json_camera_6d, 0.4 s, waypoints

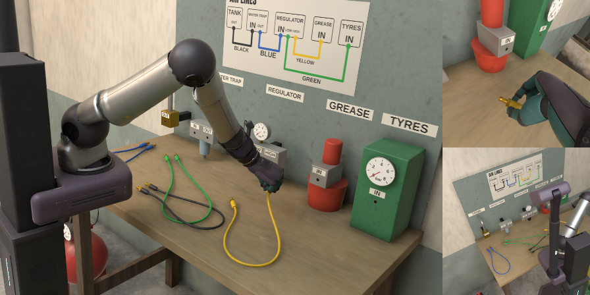R 151 126 1347, 6 73 69, 95 16 -25, 4, tips 17 33 124, 16 59 125, 6 45 63, -10 43 56, -22 42 51. Base. Camera 684, 6 -93 -36
{"arm": {"position": [0.151, 0.126, 1.347], "rotation": [0.294, -0.668, 0.683, 0.954, 0.164, -0.251], "gripper": 0.004, "thumb": [0.017, 0.033, 0.124], "index": [0.016, 0.059, 0.125], "middle": [0.006, 0.045, 0.063], "ring": [-0.010, 0.043, 0.056], "little": [-0.022, 0.042, 0.051]}, "base": [0.000, 0.000, 0.000]}

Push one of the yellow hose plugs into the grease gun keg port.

{"arm": {"position": [0.226, 0.117, 1.307], "rotation": [0.643, -0.544, 0.540, 0.746, 0.284, -0.602], "gripper": 0.000, "thumb": [0.018, 0.054, 0.117], "index": [0.019, 0.040, 0.118], "middle": [0.006, 0.044, 0.063], "ring": [-0.011, 0.043, 0.056], "little": [-0.021, 0.041, 0.051]}, "base": [0.000, 0.000, 0.000]}
